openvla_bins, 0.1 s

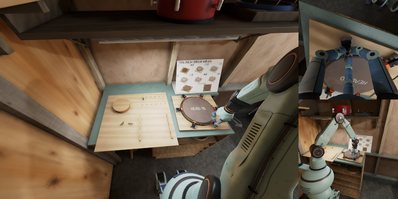R 474 159 705, 0 65 76, -99 -11 9, 12, tips 0 -15 146, 12 5 146, -12 8 146. Base. Head -5 50. Camera 708, 0 -64 -77

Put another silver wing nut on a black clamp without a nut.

128 128 128 128 156 162 0 128 128 128 128 128 128 128 128 128 128 128 128 128 128
